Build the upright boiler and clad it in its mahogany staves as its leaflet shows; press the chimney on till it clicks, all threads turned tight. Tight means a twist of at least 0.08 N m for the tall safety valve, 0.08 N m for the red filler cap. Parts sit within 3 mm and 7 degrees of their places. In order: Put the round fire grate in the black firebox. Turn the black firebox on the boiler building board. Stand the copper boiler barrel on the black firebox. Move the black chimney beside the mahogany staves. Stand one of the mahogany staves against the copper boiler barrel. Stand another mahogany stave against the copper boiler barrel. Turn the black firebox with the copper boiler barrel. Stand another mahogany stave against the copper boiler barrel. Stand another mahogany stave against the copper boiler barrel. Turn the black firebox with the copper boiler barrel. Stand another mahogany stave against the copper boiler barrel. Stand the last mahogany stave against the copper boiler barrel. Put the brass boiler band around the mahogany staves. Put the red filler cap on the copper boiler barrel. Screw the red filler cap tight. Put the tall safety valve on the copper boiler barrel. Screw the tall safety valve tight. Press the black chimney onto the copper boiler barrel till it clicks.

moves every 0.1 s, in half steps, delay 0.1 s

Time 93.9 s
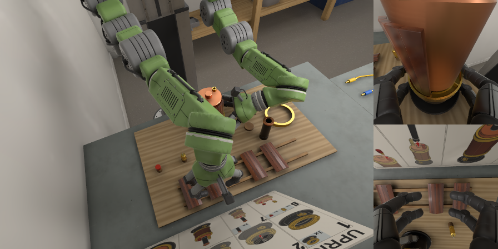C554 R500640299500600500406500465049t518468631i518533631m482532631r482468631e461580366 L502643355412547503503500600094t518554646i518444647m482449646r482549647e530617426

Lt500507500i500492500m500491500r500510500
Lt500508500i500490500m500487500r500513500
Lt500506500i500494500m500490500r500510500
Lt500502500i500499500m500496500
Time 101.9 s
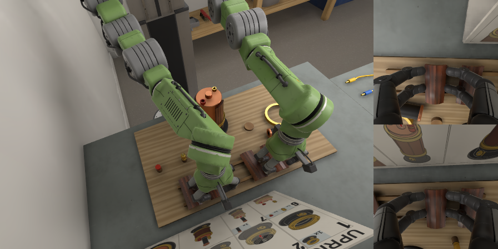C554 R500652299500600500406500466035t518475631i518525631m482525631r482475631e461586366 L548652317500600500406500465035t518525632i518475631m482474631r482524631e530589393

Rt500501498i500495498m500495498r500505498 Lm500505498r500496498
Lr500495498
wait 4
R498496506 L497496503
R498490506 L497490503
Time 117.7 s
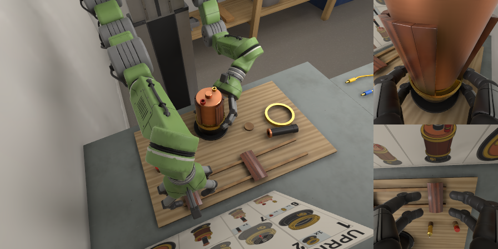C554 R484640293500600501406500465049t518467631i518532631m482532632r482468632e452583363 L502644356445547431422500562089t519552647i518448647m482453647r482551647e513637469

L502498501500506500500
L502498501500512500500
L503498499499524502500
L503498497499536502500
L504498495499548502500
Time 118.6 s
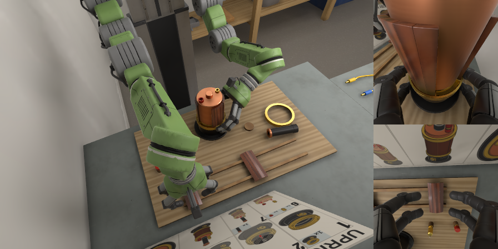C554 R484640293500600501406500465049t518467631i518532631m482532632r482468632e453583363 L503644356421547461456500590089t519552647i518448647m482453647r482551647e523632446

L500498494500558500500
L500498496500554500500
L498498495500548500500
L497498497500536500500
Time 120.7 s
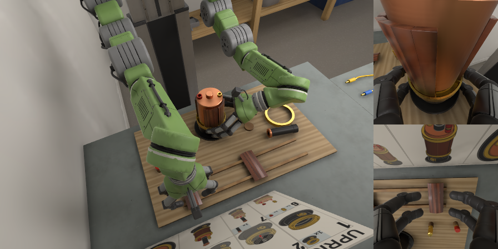C554 R484640293500600501406500465049t518467631i518532631m482532632r482468632e452583363 L503644355412547503503500600094t519554647i518444647m482449647r482553647e530619425

Lt500508500i500492500m500490500r500509500
Lt500511500i500487500m500482500r500514500
Lm500486500
Li500495499m500493499r500505499
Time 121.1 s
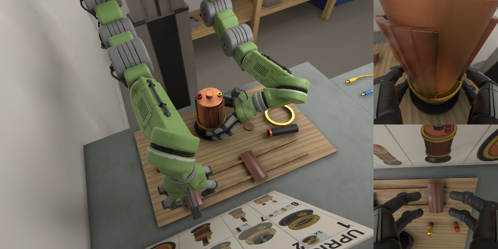C554 R484640293500600501406500465049t518467631i518532631m482532632r482468632e452583363 L503644355412547504504500600114t519564647i518435647m482436647r482564647e530618425

Li500501500
hold
Li500501500
hold
hold
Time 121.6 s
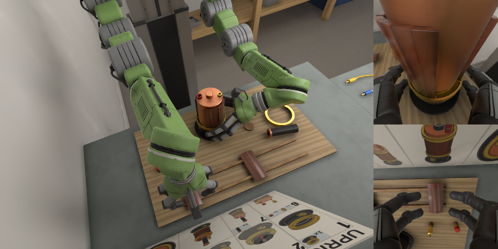C554 R484640293500600501406500465049t518467631i518532631m482532632r482468632e452583363 L503644355412547504504500600117t519567647i518434647m482433646r482566647e530618425

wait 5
L503496503
L507492503501498498500
L514484502500496496500
L523474503499494491500
Re501500496 L531468504500494489500e509468504
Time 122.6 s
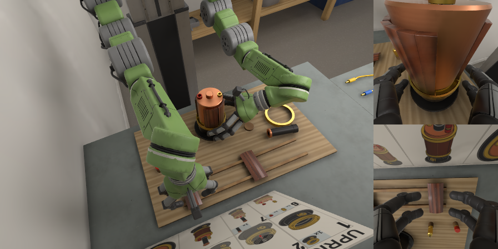C554 R484640293500600501406500465049t518467631i518532631m482532632r482468632e452583363 L505642355413549502502500600117t519567647i518434647m482433646r482566647e531617425

L533466505500494489500
L526472504499494491500
L517482505500496494500
L510488502500498496500
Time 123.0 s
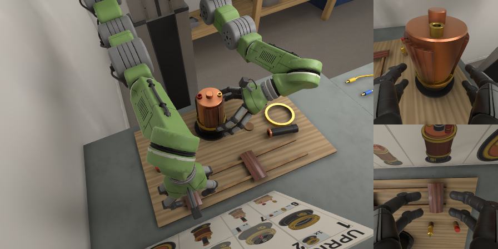C554 R484640293500600501406500465049t518467631i518532631m482532632r482468632e452583363 L511636355416554499498500600117t519567647i518434647m482433646r482566647e532612426

L504492501
hold
hold
hold
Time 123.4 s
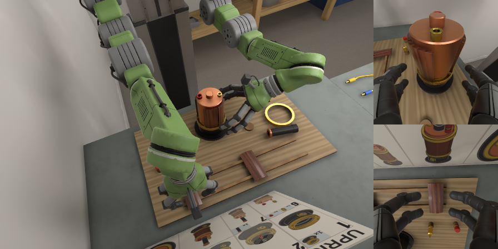C554 R484640293500600501406500465049t518467631i518532631m482532632r482468632e453583363 L512635355417556498497500600117t519567647i518434647m482433646r482566647e532611427

L507488505501496498500t500494500i500505500m500507500r500494500
L516474509500492494500t500489500i500510500m500512500r500489500
L530450512502484486500t500489500i500511500m500513500r500488500
L538430513505478483500t500492500i500511500m500513500r500488500
L537404509507474481500t500495500i500511500m500513500r500488500
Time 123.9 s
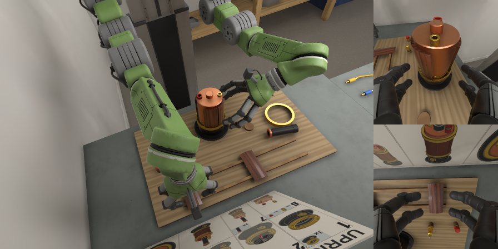C554 R484640293500600501406500465049t518467631i518532631m482532632r482468632e452583363 L517628356422562492489499599096t519556647i518444647m482445646r482555647e532605430

L530392499511472483500t500496500i500511500m500513496r500488497
L520394482515466484500t500495500i500511495m500513490r500488492
L512410466519460486500t500492500i500511490m500512486r500487486
L507436451524452484500t500491497i500512485m500504493r500495493e499464465
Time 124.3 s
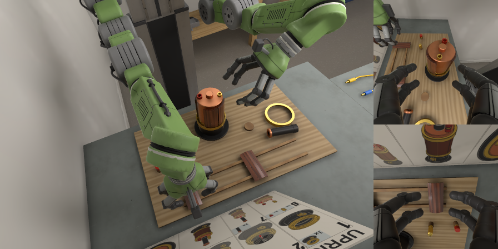C554 R484640293500600501406500465049t518467631i518532631m482532632r482468632e453583363 L523610355431570482470494595079t519551647i518456646m482460642r482541644e533594431

L507462445528444483500t500491493i500504493m500503494r500496493e496478457
L508482438531436482500t500491490i500503494r500498496
L507490434533432481500t500492490i500501497
L508496432534430479500t500496494
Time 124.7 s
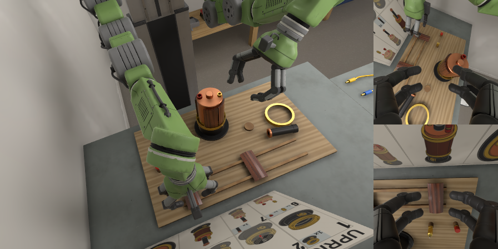C554 R484640293500600501406500465049t518467631i518532631m482532632r482468632e453583363 L526601342451583474431481570055t519537639i518466633m482467632r482532632e531585420

L509498430533428477500t500497496
L509498430533428477500i500502499m500502499r500499499
L509500430532430479500t500497501i500506498m500506498r500494498e477454417
L507510434531434478500t500499499i500500501m500499500r500501500
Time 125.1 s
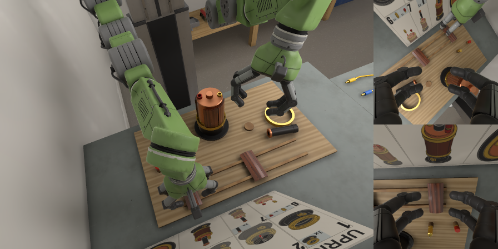C554 R484640293500600501406500465049t518467631i518532631m482532632r482468632e453583363 L528601327476595480404481523049t519533633i518468631m482468631r482532631e527574406

L507524440527440481500t500500498i500498501m500498501r500502501
L506550453522450483500
L506578464516462487500
L503606476510474491500
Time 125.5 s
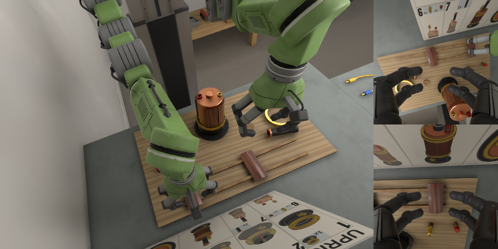C554 R484640293500600501406500465049t518467631i518532631m482532632r482468632e452583363 L530606317492599492402491485049t519533632i518468631m482468631r482532631e524567395

Re501494496 L503620482506482491500e495564474
L503618488505486493500
L501604492504488495500
L500574494501492496500
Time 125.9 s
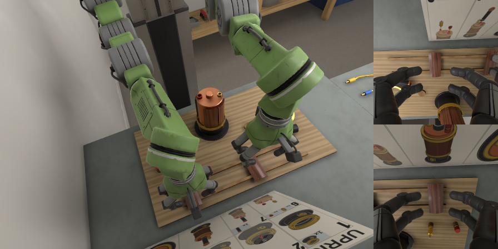C554 R484640293500600501406500465049t518467631i518532631m482532632r482468632e452583363 L532631312499600500405499468049t519533632i518468631m482468632r482532631e523577388

L498548499501496498500
L499522502
hold
hold
